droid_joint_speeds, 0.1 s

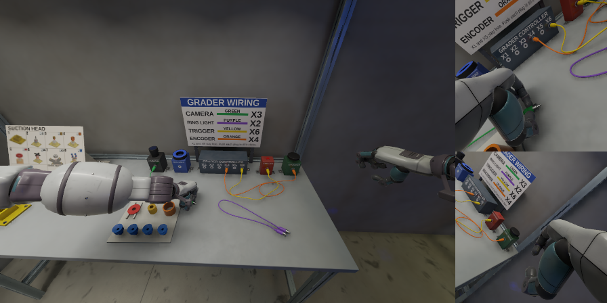R joints 105 97 -92 117 85 -25 -10, 628 -502 1101, 41 -1 -91, 81 47 36, 16, tips 24 32 133, 26 84 135, 9 54 93. L joints 108 57 -118 121 32 -49 78, 630 194 878, 1 -1 -100, -98 21 -2, 0, tips 24 -42 133, 28 -70 134, 8 -54 90. Torso joints 505. Base. Camera 187 3 1491, 82 3 -57, 4 -100 0

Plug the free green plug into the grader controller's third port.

[0.00, 0.00, 0.00, 0.00, 0.00, 0.00, 0.00, 0.86, 0.000, 0.000, 0.000, 0.000, 0.000, 0.000, 0.000, 0.000, 0.000, 0.01, -0.01, 0.01, 0.02, 0.01, -0.02, 0.00, 1.00, 0.010, -0.017, -0.004, 0.005, 0.019, -0.008, 0.000, 0.003, -0.019, 0.000, 0.000, 0.000, 0.00]
